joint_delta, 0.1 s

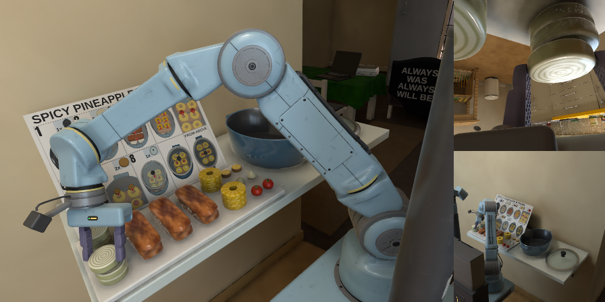R joints -45 31 10 86 2 74 66, 347 481 62, -31 29 -91, -70 -71 1, 52. Torso joints 354. Camera -124 479 432, 73 -50 -46, -61 -79 -11

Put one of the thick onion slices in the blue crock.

R517475500509492526483497
